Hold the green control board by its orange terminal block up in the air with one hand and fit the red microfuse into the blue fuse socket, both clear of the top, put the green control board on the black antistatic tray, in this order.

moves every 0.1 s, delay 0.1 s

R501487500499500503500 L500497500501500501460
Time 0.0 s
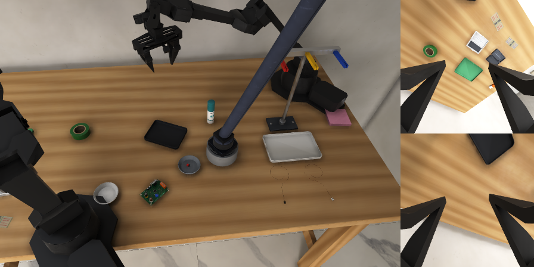C550 R471642438501600500424501436066 L376622366500600499424500436066

L504497500501500501460
L510498499501499500460
L518502500500498499462
L527506501500497497500
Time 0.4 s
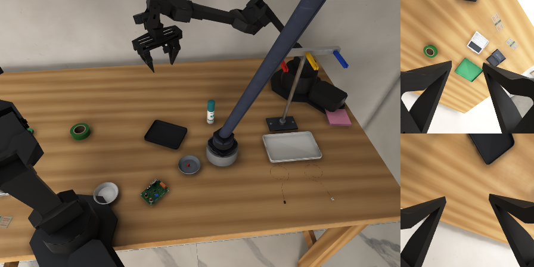C550 R471642438502600500424501436066 L378623366501600499424500435038

L539512502499496495500
L549518503498496493500
L557523504497495492500
L561526505496495491500
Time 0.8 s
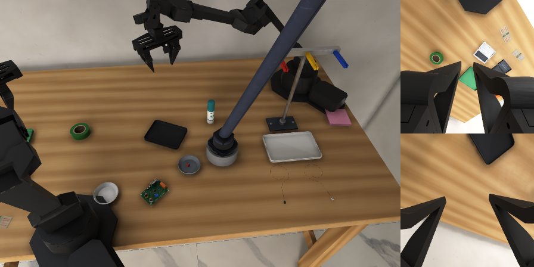C550 R471642438502600500424501436066 L390629367509599495428503430018

L564528505496495491500
L565529505495495491500
L566529505495494490500
L567530505494494490500
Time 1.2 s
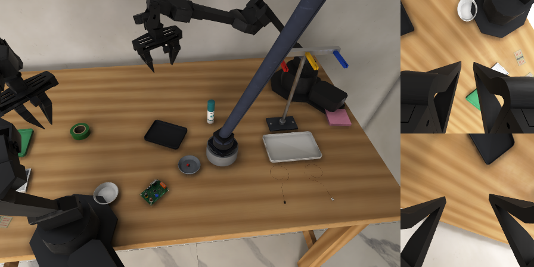C550 R471642438502600500424501436066 L409639369520597488434505425018

L567530505494494490500
L566530505494494490500
L566531505493494490500
L567531504493493490500
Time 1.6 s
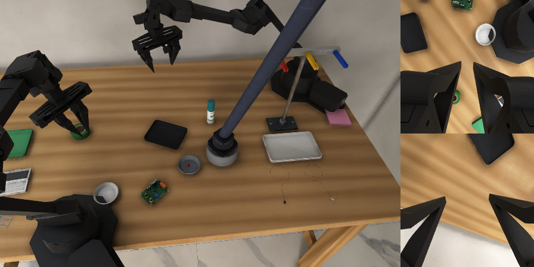C550 R471642438502600500424501436066 L429648370531594484441506419018

L567531503493493490500
L567532502493493490500
L567532502493493491500
L567531503493492491500
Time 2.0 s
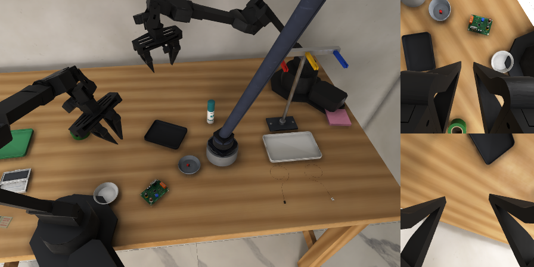C550 R471642438502600500424501436066 L449657371542589480449505414018

L566530503493492492500
L566529502493492492500
L565527503494492492500
L564525504495491493500
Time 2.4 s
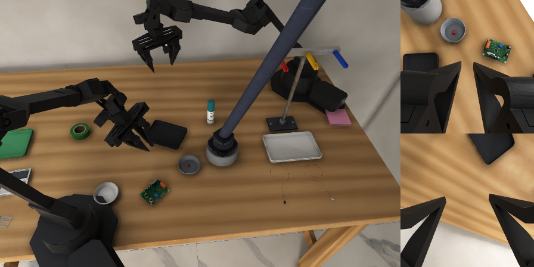C550 R471642438502600500424501436066 L469666372551583478456503410018

L559522504495491493500
L553518504496492494500
L543513504497494495500
L532509503
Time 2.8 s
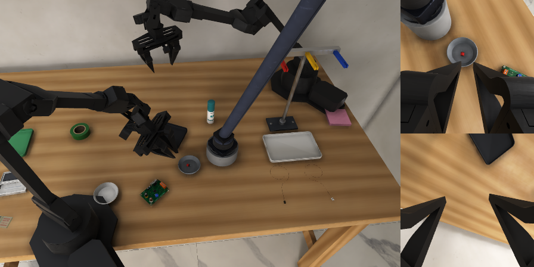C550 R471642438502600500424501436066 L485673372557579478464500407018

L522505503499497498500
hold
hold
hold
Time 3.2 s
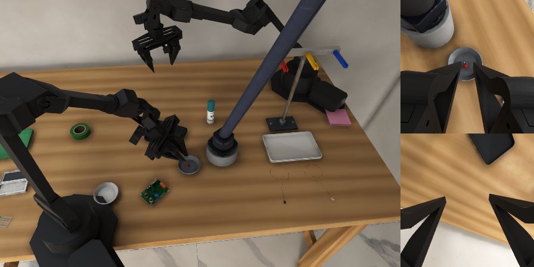C550 R471642438502600500424501436066 L490675371559578478466498406018

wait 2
L506499503501502498500
L507502502501504498500
L509509502502506497500
L509514502502507497500
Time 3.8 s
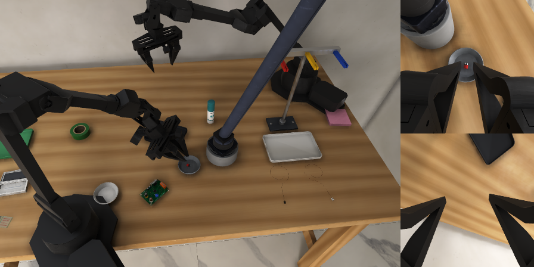C550 R471642438502600500424501436066 L490676372559578477464499407018

L507516501501506498500
L504514500500503499500
L502508500
hold
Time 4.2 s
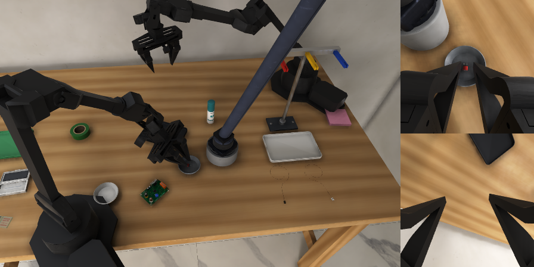C550 R471642438502600500424501436066 L491681371558577473459500409018

hold
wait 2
L501503502500498499500
L501505503500496499500
L500506503
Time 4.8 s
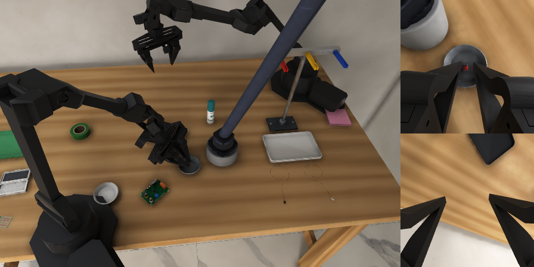C550 R471642438502600500424502436066 L492682371559576474459500409018

L500505502
hold
hold
hold
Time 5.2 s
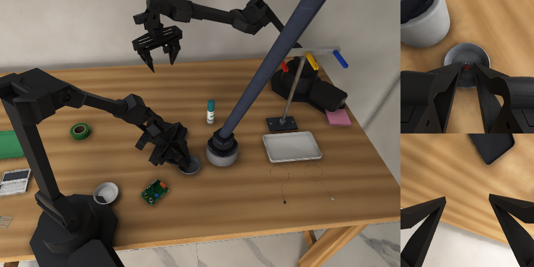C550 R471643438502600500424502436066 L492683372560576475461500408018

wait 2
L500502501502499499500
L500503501504499499500
L500503501
hold
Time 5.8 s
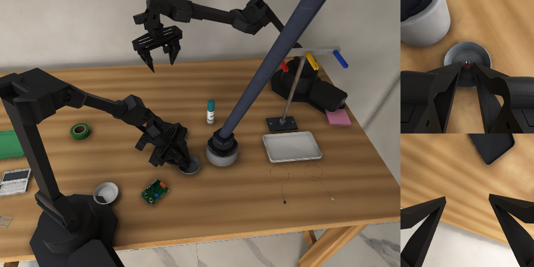C550 R471643438502600500424502436066 L492684372561576477462502407018

L500500500502500499500
hold
hold
hold
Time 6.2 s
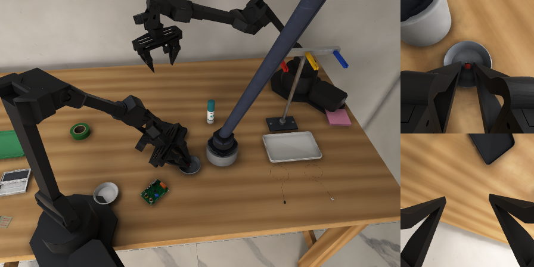C550 R471643438502600500424502435066 L492684372561576478463503407018

L499498500500501501500
L499497500499501501500
L499496500
hold
L500496501500501500500
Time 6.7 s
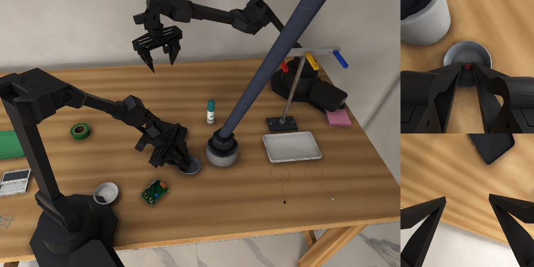C550 R471643438502600500424502435066 L492684371560576476462501407018

L501496502
hold
hold
hold
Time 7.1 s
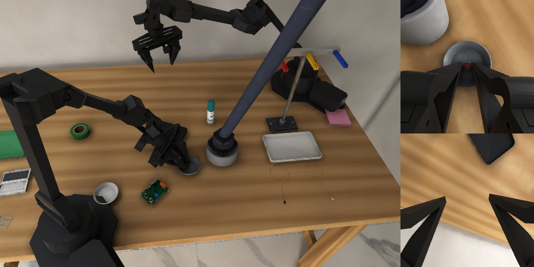C550 R471643438502600500424502435066 L491684371560576476462500408018

L502496503501500499491
hold
hold
hold
L502496503501500499495
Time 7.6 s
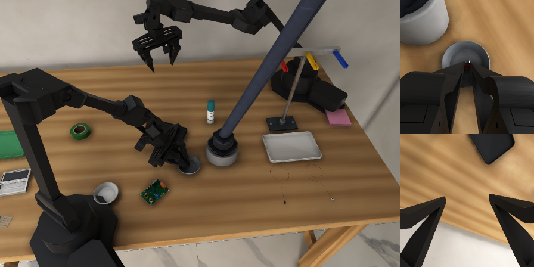C550 R471643438502600500424502435066 L491684371560576476462500408008

hold
hold
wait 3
R503479499498496504460 L503489505502500498500
R505474498497491505460 L504482508
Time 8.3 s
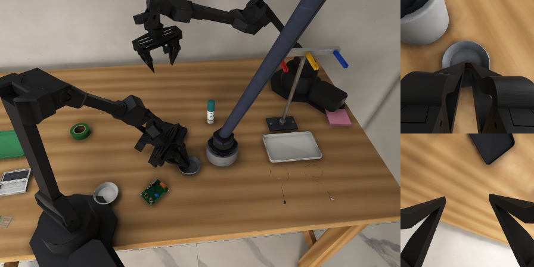C550 R471643438502600500424501435063 L491684371560576475462500408007

R509471497497482505460 L503480514
R513470496496474505465 L501480522501501499500
R517467495495464505500 L499479533501502499500
R520468494494457505500 L498480544501503499500
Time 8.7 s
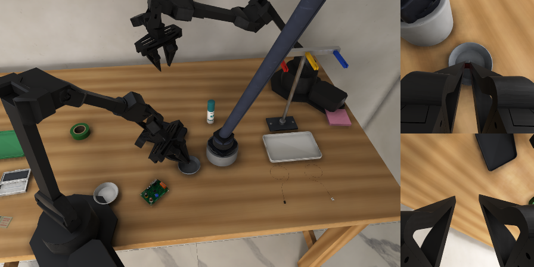C550 R474642437503600498443500418027 L492680375559576474461499408007

R523469494493451505500 L496487555501504499500
R525470494492448505500 L494493564501504499500
R527471494492446505500 L492497569500505500500
R529471495492446505500 L490499571500505500500
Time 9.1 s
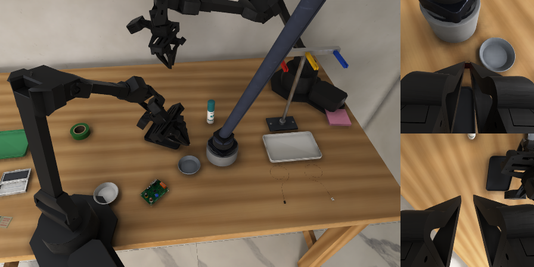C550 R480639435506600493495494400019 L491678392558576472456500410007

R530472495492446505500 L489502570500505500500
R530473495492446505500 L489505566501504500500
R530474495492448505500 L491509558501504500500
R529475495493451505500 L493511548501503499500
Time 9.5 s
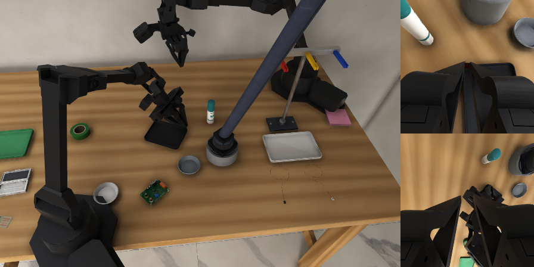C550 R488637434512599491552486416019 L488680412556576468452499412007

R526476496493458505500 L495512536501503499500
R523477496494465505500 L496511526
R518478498495474504500 L498509516
R514479499497482504500 L500506509
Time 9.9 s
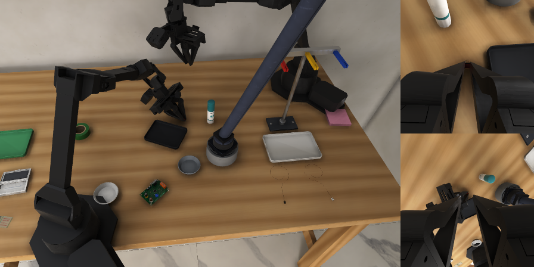C550 R494636433515598490582482446019 L486685421556576467450499414007

R511480499 L500503505
R508481500498495504500 L500503503501499500500
hold
hold
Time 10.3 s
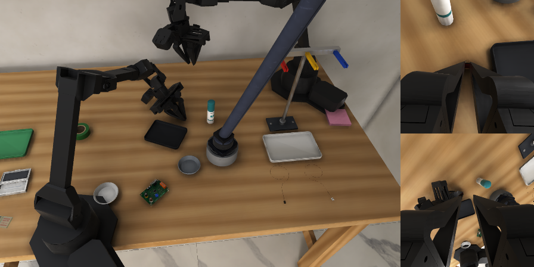C550 R495636433516598491586482453019 L487685421556576467449500414007

hold
L500502503
L499501503501499500510
hold
hold
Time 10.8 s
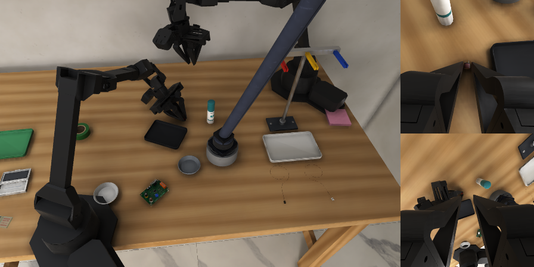C550 R495636433516598491586482453019 L486685421556576467449500414016

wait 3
R502490498497497501500 L502488503502500499506
R500499496496493498500 L503477502503500498500
R498506494495487498500 L504469495503501499500
R495514493495482499500 L504463487504502499500
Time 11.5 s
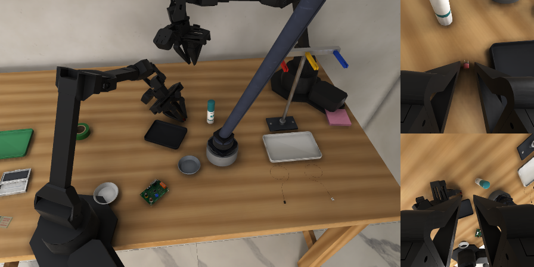C550 R496636432518598489588480457019 L486685421556575466449499414022

R494520491494475501500 L502458476505503500500
R494524488492470502500 L499457467507504501500
R494529486491465503500 L496462456507505502500
R495533486491463502500 L494467447508506502500
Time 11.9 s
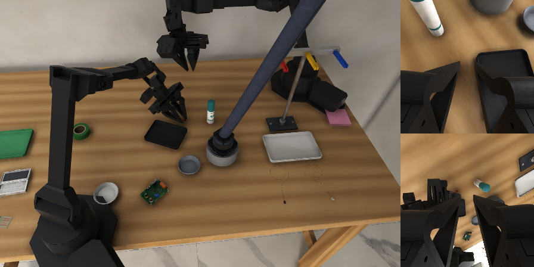C550 R494643430521597489596477484019 L486679413554577465447498415022

R496534486490462503500 L493474441508506502500
R496535487490461503500 L493479438508506502500
R496535487490461503500 L492484437508506503500
R496536487490461503500 L492487437507506503500
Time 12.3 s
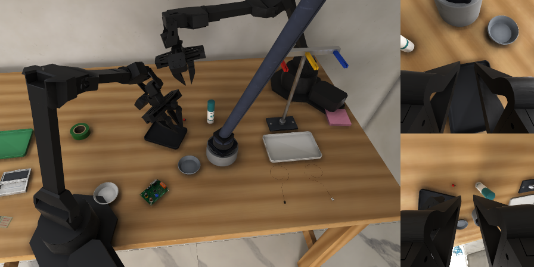C550 R492654426523596488594481528019 L483675394548580464442499419022

R496536487490462503500 L492490437507506503500
R495535487490463504500 L493492437507506502500
R495532487491466504500 L492493438507506502500
R495528488492469504500 L491493440506506502500
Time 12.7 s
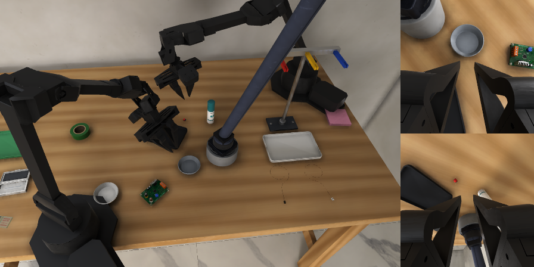C550 R491665423525596488574488566019 L480675374542583464437499423022

R496522489493475503500 L491493447506505501500
R495515491494480503500 L493493454505504501500
R495509493496487503500 L495494466505503500500
R495503495497492503500 L497494476
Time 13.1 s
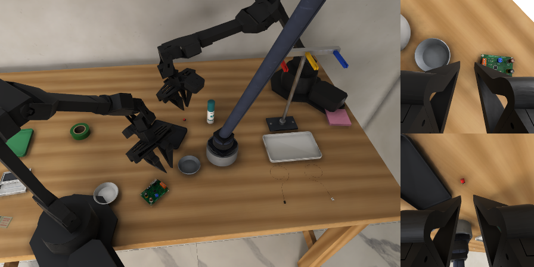C550 R490673420527596489554495584019 L477675358538586465433499426022

hold
L500494494
hold
hold
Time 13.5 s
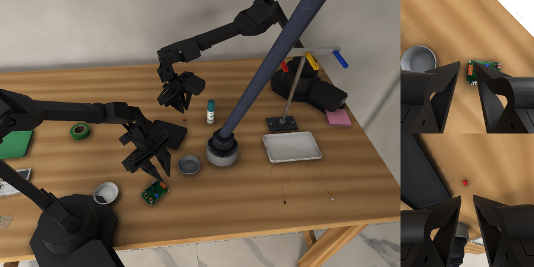C550 R490675420527596489550496587019 L476675353537586465432500427022

hold
R497500498499495502500 L500500500501501499500
R497506499499490502500 L498506499
R497513500498486503500 L496512498501501500500
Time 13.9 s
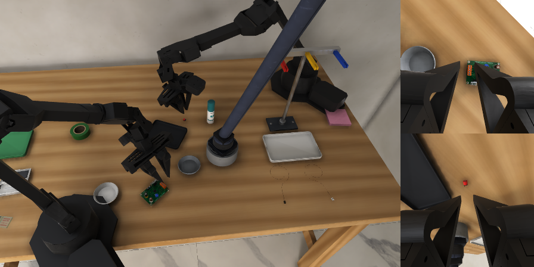C550 R490676420527596490546496589019 L475675353537586466431501428022

R495517501497484504500 L495518497500501500500
R496516501498487504500 L496518497
R497514501499491503500 L498515498
R498508500 L499510499
